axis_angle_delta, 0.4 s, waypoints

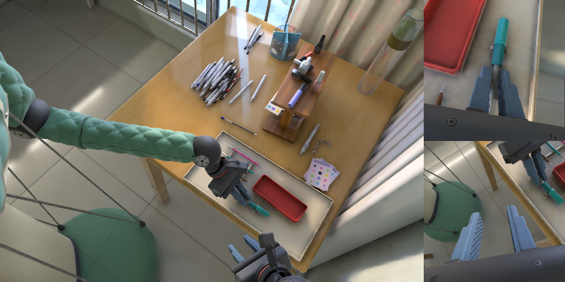R 531 -221 935, -17 67 -72, 97 25 0, 32. L 610 -71 773, 43 -56 -71, -79 -61 0, 11. Base. Camera 417 -333 1682, 15 46 -87, 96 -28 2

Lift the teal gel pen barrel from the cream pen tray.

right position: 0.7 1.4 0.2; rotation: 0.19 -0.36 -0.91 0.4
left position: 0.0 0.0 1.6; rotation: -0.02 -0.12 -0.99 0.5; gripper: 0.0
base: 0.0 0.0 0.0
